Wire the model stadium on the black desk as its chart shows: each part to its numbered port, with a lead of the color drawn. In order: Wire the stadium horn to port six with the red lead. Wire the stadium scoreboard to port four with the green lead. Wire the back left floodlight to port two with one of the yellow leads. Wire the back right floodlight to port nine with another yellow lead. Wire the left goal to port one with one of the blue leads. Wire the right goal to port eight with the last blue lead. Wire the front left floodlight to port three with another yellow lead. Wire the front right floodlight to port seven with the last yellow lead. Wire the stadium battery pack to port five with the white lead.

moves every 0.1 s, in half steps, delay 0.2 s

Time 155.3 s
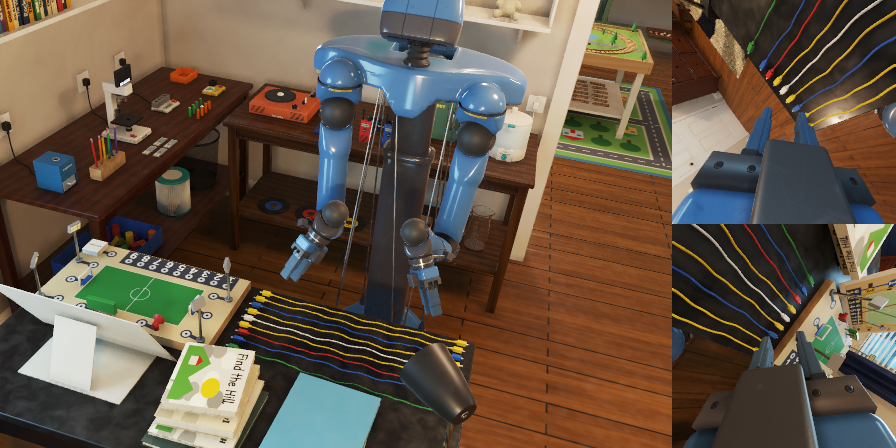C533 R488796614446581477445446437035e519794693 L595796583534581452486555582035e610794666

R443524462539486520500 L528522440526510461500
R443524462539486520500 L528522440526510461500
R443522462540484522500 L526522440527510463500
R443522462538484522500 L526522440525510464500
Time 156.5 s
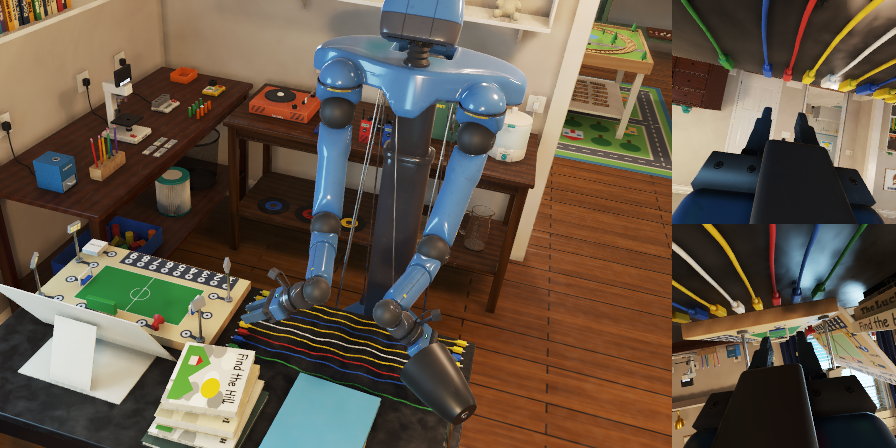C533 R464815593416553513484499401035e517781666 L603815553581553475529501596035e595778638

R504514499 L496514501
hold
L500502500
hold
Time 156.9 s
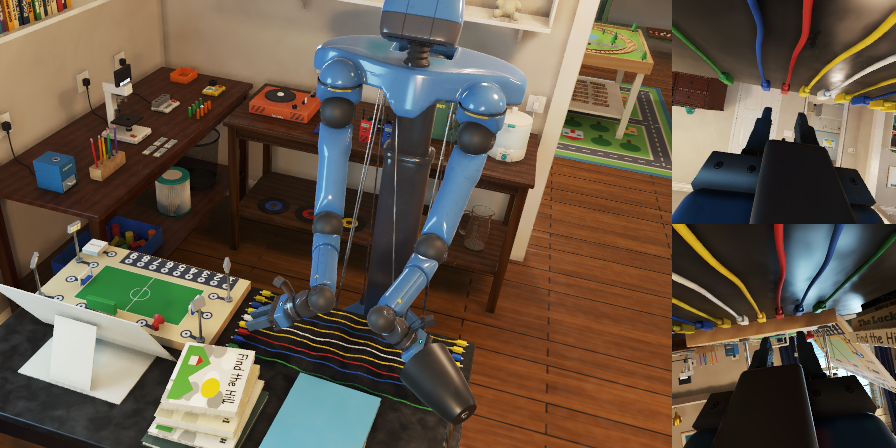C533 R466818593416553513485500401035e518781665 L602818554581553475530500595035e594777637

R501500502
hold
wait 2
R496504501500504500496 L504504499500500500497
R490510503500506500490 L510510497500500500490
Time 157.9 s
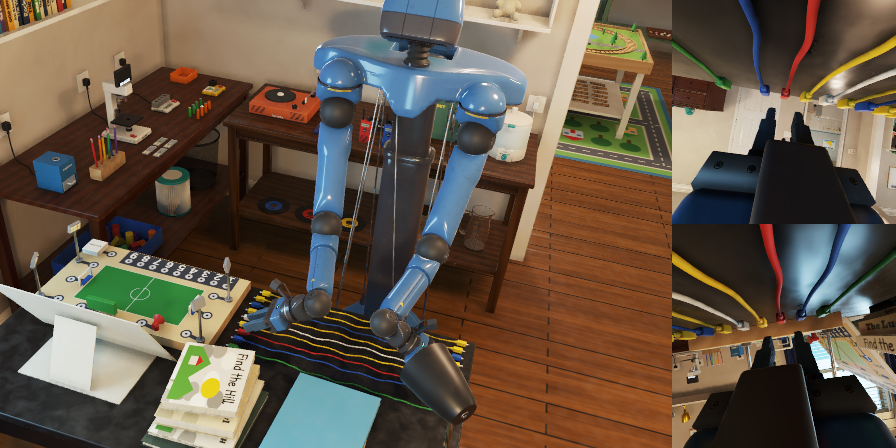C533 R462822594417553519478500403022e516778662 L605822552581553475530500595022e595777636

R492522502 L508522498
R494522502500502500500 L506522500
R496518501 L504518499
R498512501 L502514499
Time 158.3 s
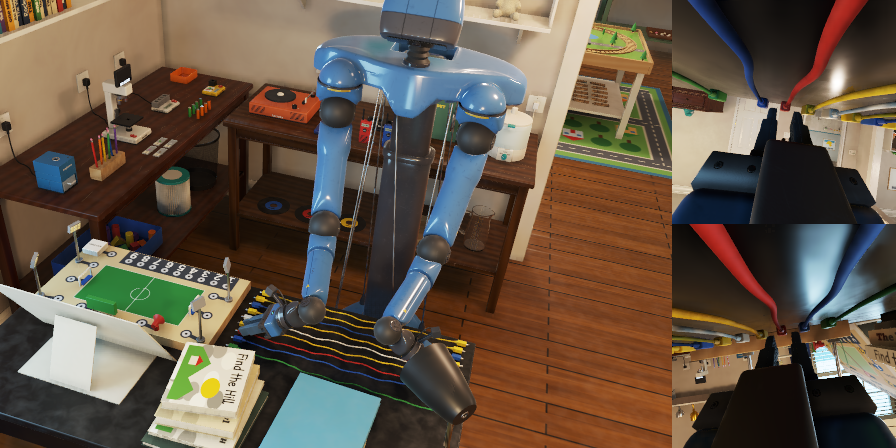C533 R460827594418553522474500403022e515776659 L607827551581553474530500595022e596776635

hold
R501502502
hold
R500502500500498500478 L502504499500498500479
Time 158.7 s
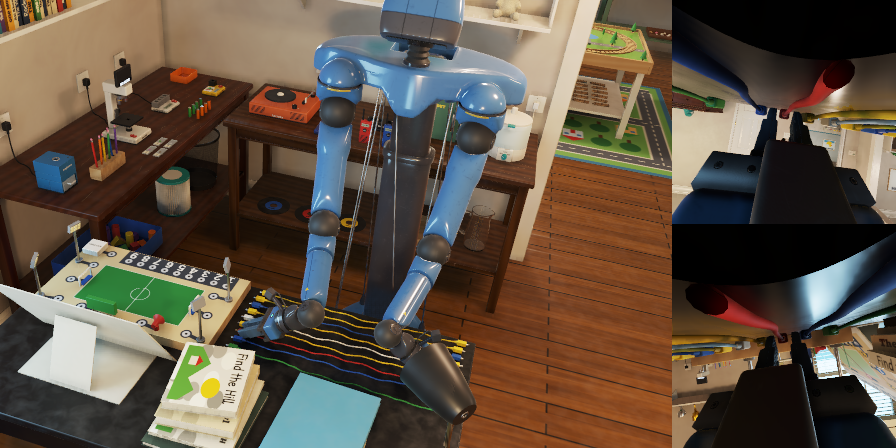C533 R460828594418553522474500403022e515776658 L608828551581553474530500595022e596775635

hold
hold
hold
hold
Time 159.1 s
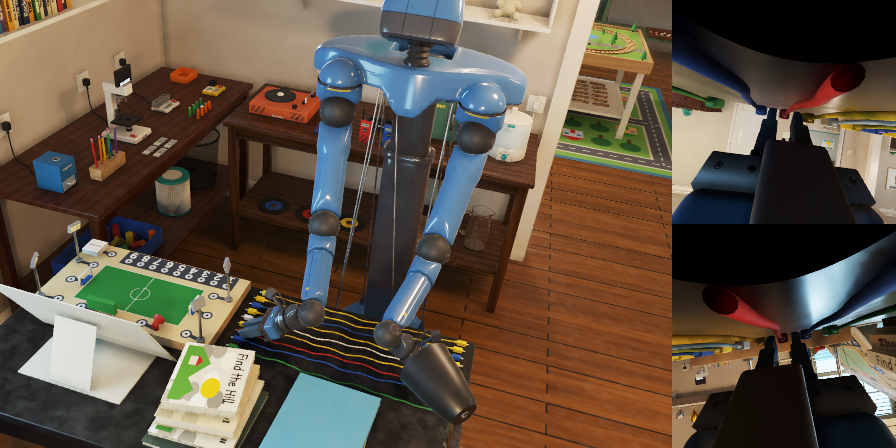C533 R460828595418553521475500403013e515776659 L608828552581553475529500596017e595775634

hold
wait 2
R499496498 L501498498
R500488500499502498500 L499490498
R504476505495502497500 L499474504497500505500
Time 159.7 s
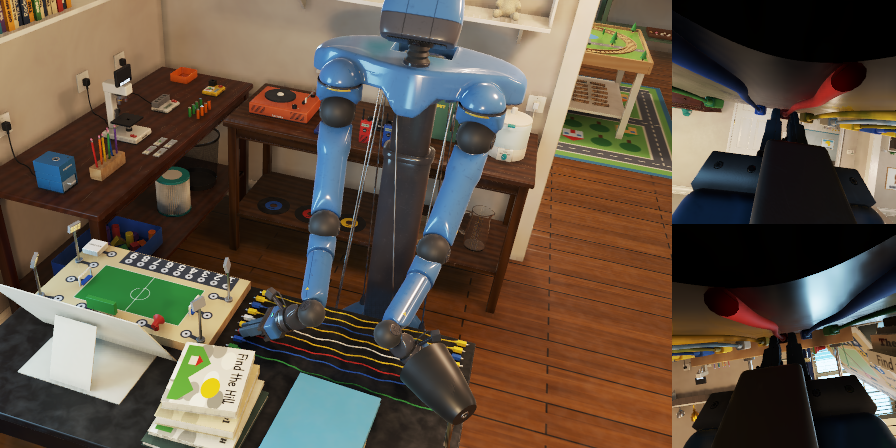C533 R460828595418553521475500403012e515776659 L608828552581553475529500596012e596775634

R508462512488504495500 L501462516493496510500
R515452525477510492500 L501454531485490519500
R525448535467514487500 L498448544479486529500
R529448544460516483500 L497446553475484536500
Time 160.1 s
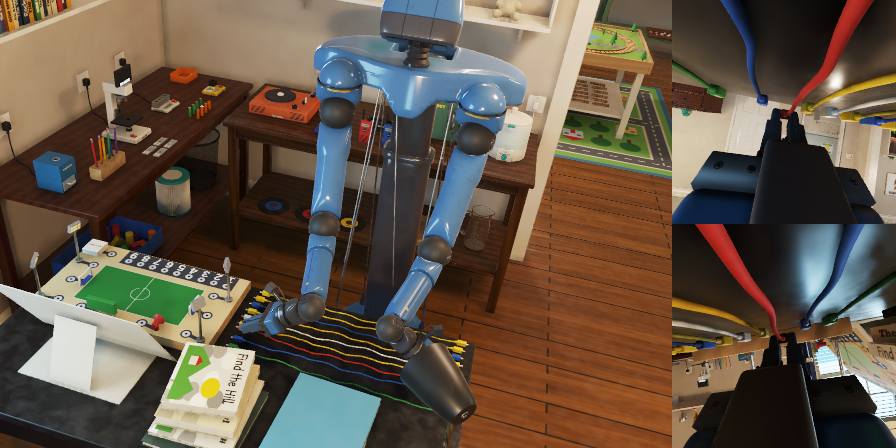C533 R462822596420557519472494404012e515781665 L607822553578557474527506596012e599781640

R532446547455518482500 L498446557472484539500
R532446547453518482500 L498446557472482539500
R532448547455518482500 L498448557472482539500
R530452547457518481500 L500452558471482537500
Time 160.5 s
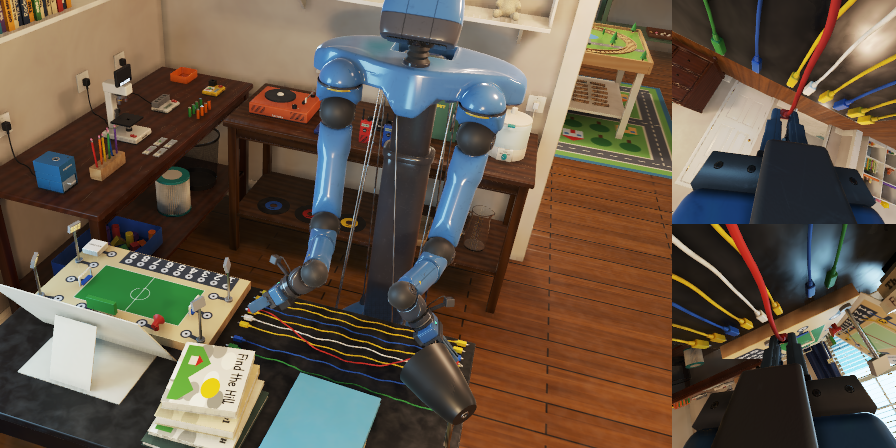C533 R468810605430571507459469414012e516789680 L607811565563571469511531595012e606789653

R529456550455518482500 L503456560471482537500
R531458556455518482500 L504458563472482539500
R531458558453518482500 L504456565471482542500
R531458556455518482500 L504458563472482541500
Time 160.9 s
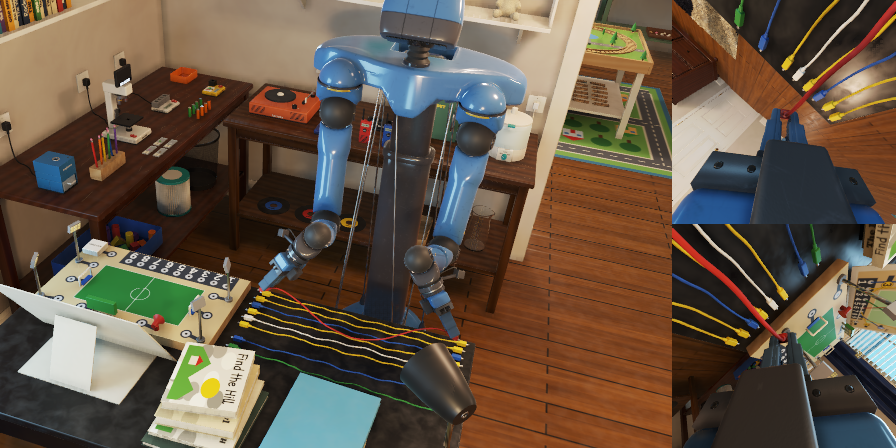C533 R475800616441580489443449435012e517794693 L607800578545580460487550585012e612794665

R528460554457516481500 L503462562473484537500
R521470542466514485500 L503470547479488529500
R514482525479510492500 L502480529487492518500
R507492510491504496500 L501492512495494510500
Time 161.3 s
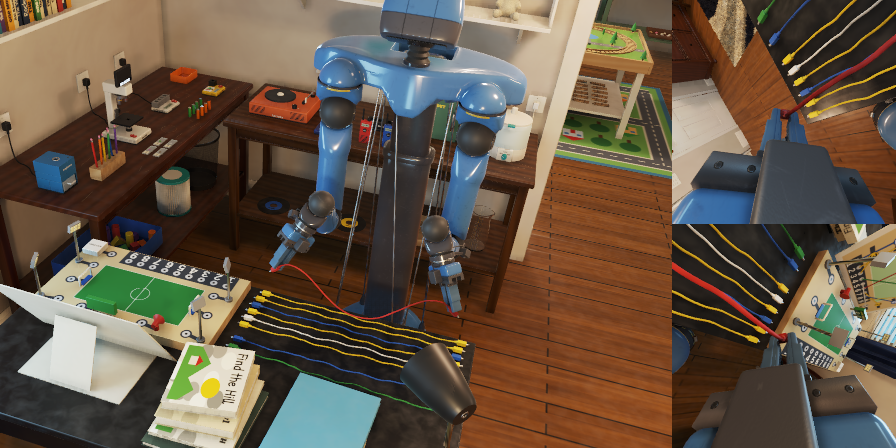C533 R482791628449580469429441461012e518797707 L608791592527580447461559571012e619797678

hold
hold
hold
hold
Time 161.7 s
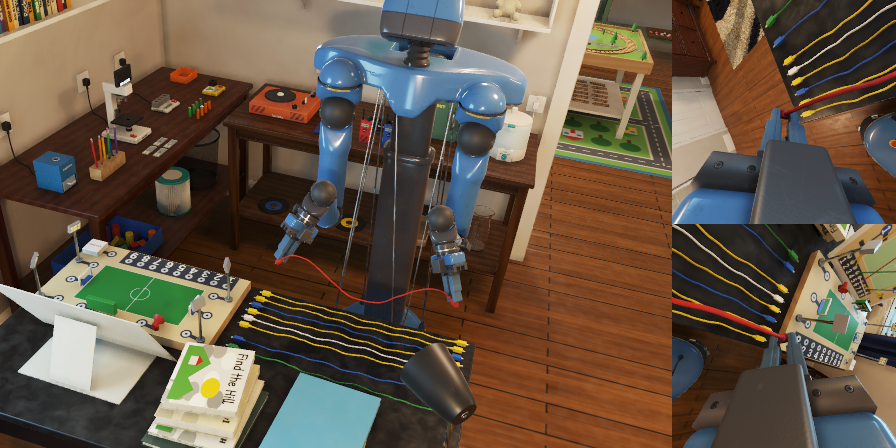C533 R483789631451580465427440467012e518797709 L608789594523580445455559567012e620797680

hold
hold
hold
hold
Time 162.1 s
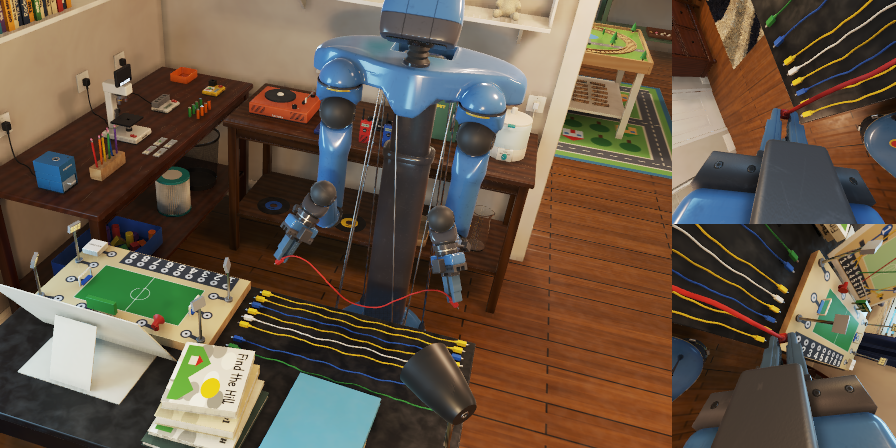C533 R483789631451580465427440467012e518797709 L608789594523580445455559567012e620797680

hold
hold
hold
hold
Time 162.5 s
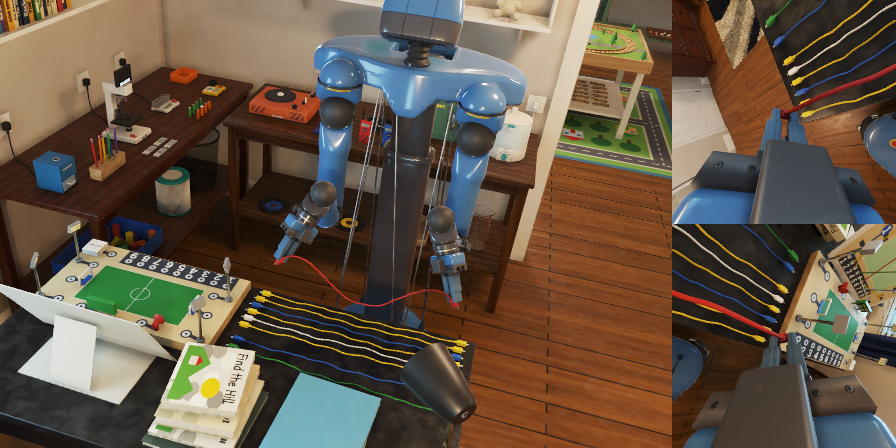C533 R483789630451580465427440467012e518797709 L608789594523580445455559567012e620797680

B500497500
B500492500
B499486500
R496500501499500498500 B498480500
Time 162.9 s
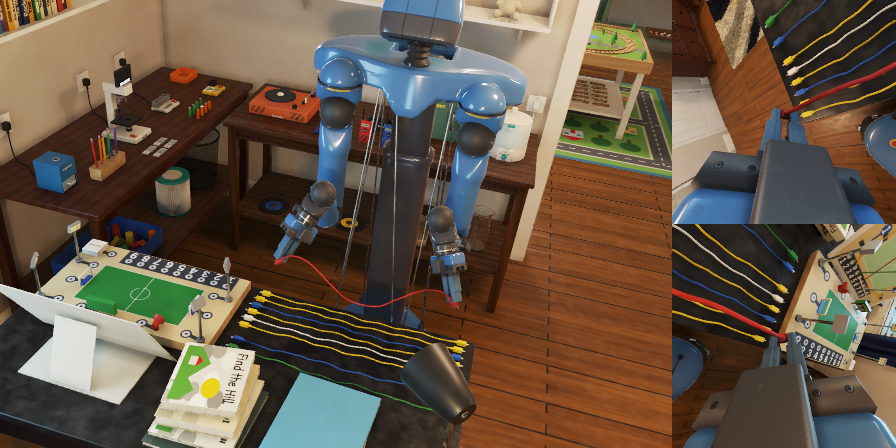C533 R482789631450580465427440467012e517797710 L607790594523580445455559567012e618797680

B498474500
B498469500
B497464500
B497459501
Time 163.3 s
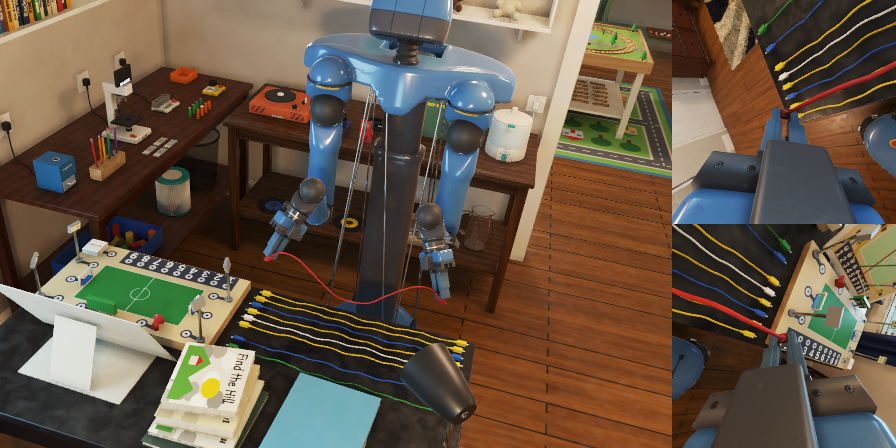C533 R471789635451580465427441467012e507797713 L596789599523580445455559567012e608797684

B497455501
B497451500
B496448500
B496445501
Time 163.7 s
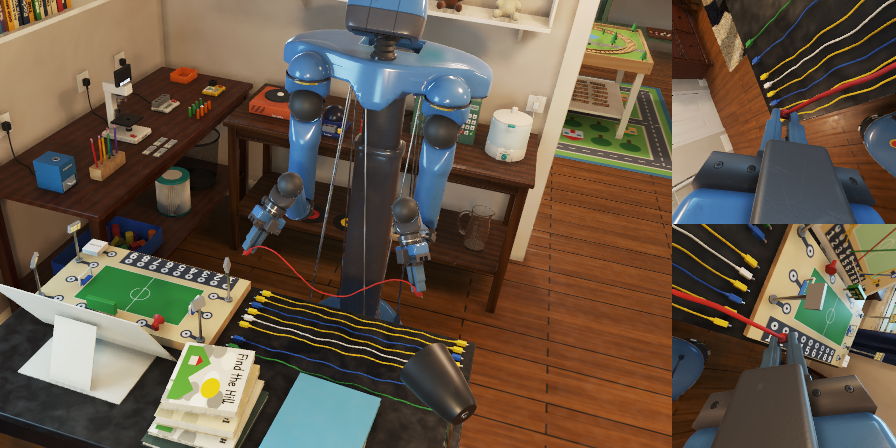C533 R453789641451580465427441467012e488797720 L578790605523580445455559567012e590797691

B496443501
B495441500
R498500501 B495440500
B496439501
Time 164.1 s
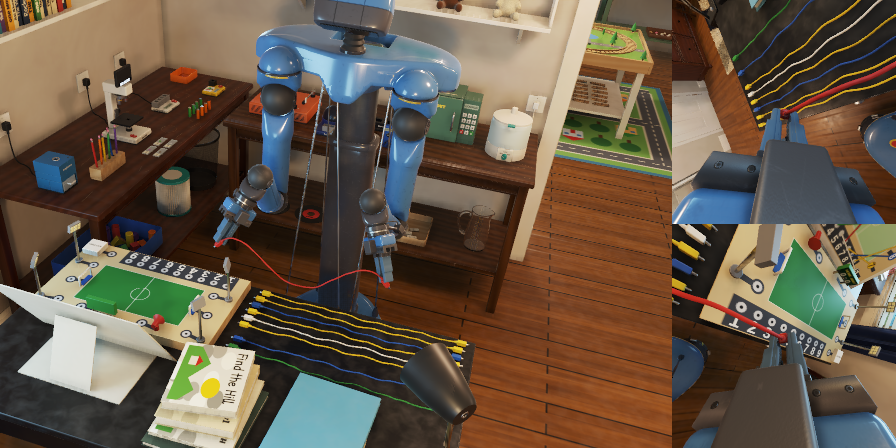C533 R430789650451580465427441467012e465797729 L555790614523580445455559567012e566797700

B496439501
B495440500
B495441500
B496443501
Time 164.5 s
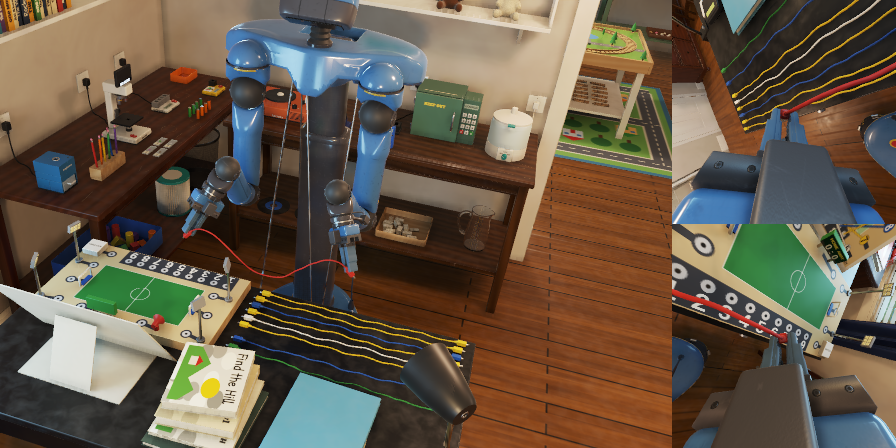C533 R404789659451580465427441467012e440797738 L530790623523580445455559567012e541797709

B496446501
B496449500
B497452500
B497456500
